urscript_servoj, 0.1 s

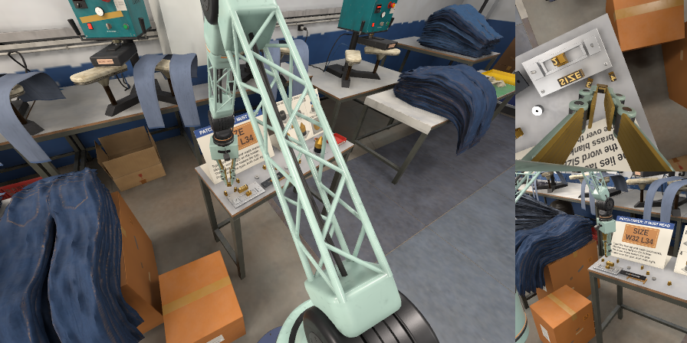R joints 4 49 106 0 25 18, 791 -56 900, 0 0 -100, 38 92 0, 15. Torso joints 225. Camera 54 171 1660, 65 -34 -68, -47 -88 0
servoj([0.0743, 0.8574, 1.8426, 0.0028, 0.4401, 0.3174])
rq_move(234)
set_torso([0.225])

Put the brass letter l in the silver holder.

servoj([0.0837, 0.8470, 1.8764, 0.0032, 0.4174, -0.0414])
rq_move(255)
